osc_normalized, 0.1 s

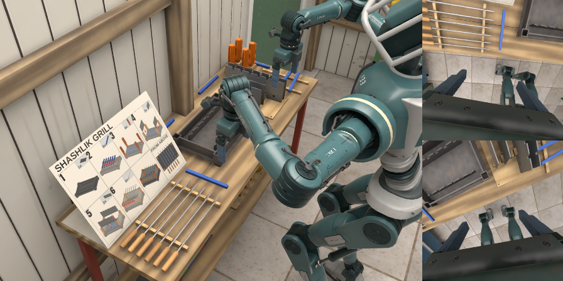R 416 -14 247, 0 0 -100, 0 -100 0, 110. L 314 396 254, 1 -7 -100, 7 -100 7, 110. Base. Camera -205 1087 1041, 49 -56 -67, -75 -66 0

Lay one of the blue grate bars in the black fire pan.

[0.000, 0.000, 0.000, 0.000, 0.000, 0.000, -1.00, 0.001, -0.006, -0.017, -0.027, 0.000, 0.012, -1.00, 0.000, 0.000, 0.000]
